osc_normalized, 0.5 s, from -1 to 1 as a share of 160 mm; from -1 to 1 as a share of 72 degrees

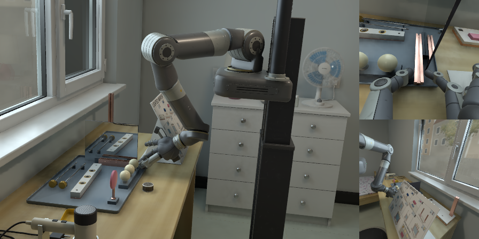R 444 71 31, 82 -6 -57, -2 -100 8, 27, tips 0 -26 176, 30 124 157, 0 24 178, -30 125 157. Base. Camera 86 1724 653, 12 -96 -25, -99 -14 5

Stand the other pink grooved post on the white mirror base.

[0.000, 0.000, 0.000, 0.001, -0.007, -0.007, 0.95, 0.000, 0.032, -0.012, 0.000, -0.006, 0.006, 0.000, -0.048, -0.017, 0.000, -0.015, 0.010, 0.000, 0.000, 0.000]
